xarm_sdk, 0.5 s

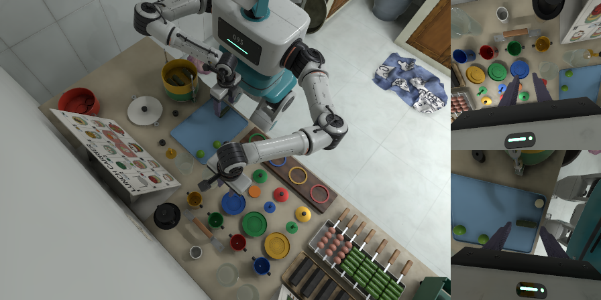R 258 49 57, 0 0 -100, -100 -6 0, 79. L 540 320 178, 0 0 -100, 0 -100 0, 36. Base. Camera 750 466 1045, -32 -26 -91, -69 73 4
right.set_servo_cartesian([258.3, 48.8, 56.8, -179.9, 0.1, -86.8])
right.set_gripper_position(523)
left.set_servo_cartesian([540.2, 319.6, 177.7, 179.8, -0.1, 0.0])
left.set_gripper_position(242)
base.move(0.0, 0.0, 0.0)

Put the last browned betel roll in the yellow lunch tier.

right.set_servo_cartesian([257.1, 48.5, 21.6, -179.9, 0.1, -86.0])
